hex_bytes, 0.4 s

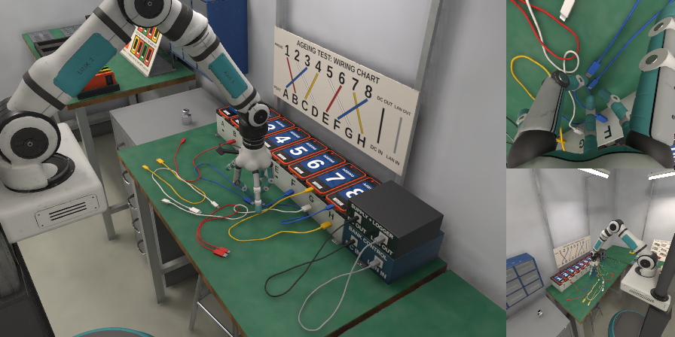R -5 802 1069, 0 100 0, 91 0 41, 26, tips 0 -21 147, 111 -36 131, 12 17 147, -12 17 147, -113 -36 129. Base. Camera 861, -1 57 82, 100 1 0

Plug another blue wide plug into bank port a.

8E577496E80A7F6619D64800800800800800800800800800800800800800800800800800800
